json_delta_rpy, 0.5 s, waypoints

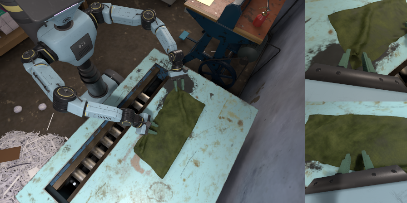R 729 -115 876, 65 32 -69, 44 -90 0, 34. L 702 197 882, 56 -44 -70, -62 -78 0, 35. Camera 814 -338 1803, -20 35 -91, 81 58 5

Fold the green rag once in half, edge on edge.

{"right": {"position": {"x": 0.2, "y": -1.0, "z": -8.9}, "rotation": {"roll": 0.0, "pitch": -0.1, "yaw": 0.0}}, "left": {"position": {"x": -0.8, "y": 0.2, "z": -7.2}, "rotation": {"roll": 0.0, "pitch": 0.0, "yaw": 0.1}, "grip": 0.27}}
